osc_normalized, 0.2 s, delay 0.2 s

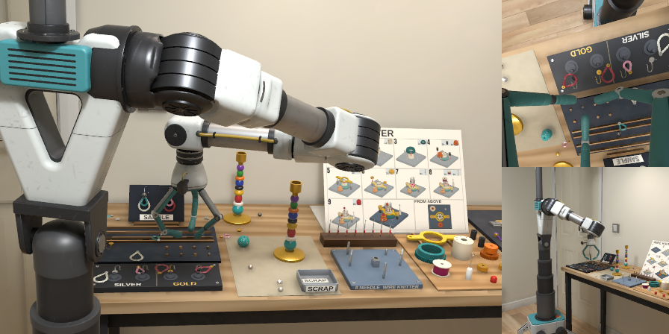R 362 -150 64, -1 -3 -100, 48 88 -3, 34, tips 0 -23 168, 20 12 167, -20 12 167. Base. Camera -911 -409 720, 94 9 -33, 12 -99 7

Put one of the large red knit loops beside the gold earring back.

[-0.056, -0.073, -0.098, -0.006, 0.004, 0.045, 0.61, 0.000, 0.000, 0.000, 0.000, 0.000, 0.000, 0.000, 0.000, 0.000, 0.000, 0.000, 0.000]
